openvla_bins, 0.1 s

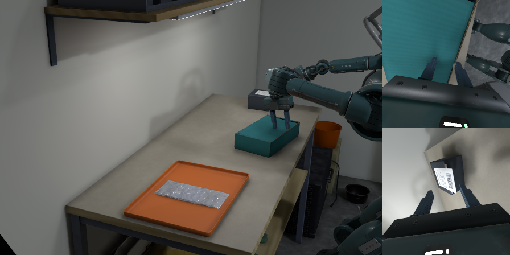R 462 -202 2249, -77 41 49, 51 86 9, 64. L 368 -7 1853, 16 96 24, 80 2 -60, 45. Base. Camera 738, 1 -93 -36

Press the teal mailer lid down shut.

128 128 128 129 128 128 149 128 128 128 128 128 128 105 128 128 128
